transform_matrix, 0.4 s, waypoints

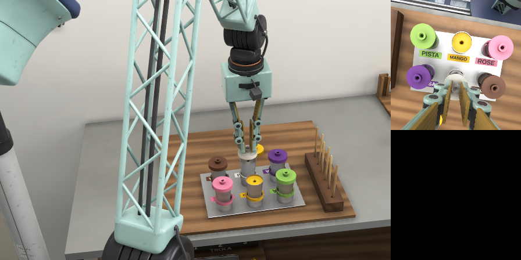R 580 -83 157, 0 0 -100, -38 93 0, 16. Base. Camera -603 -329 1047, 78 26 -57, 27 -96 -7
matrix: -0.927 -0.376 -0.001 0.580 -0.376 0.927 0.001 -0.083 0.000 0.001 -1.000 0.157; gripper: 0.016
base: 0.000 0.000 0.000

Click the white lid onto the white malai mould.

matrix: -0.927 -0.375 0.000 0.576 -0.375 0.927 0.000 -0.085 0.000 0.000 -1.000 0.135; gripper: 0.013
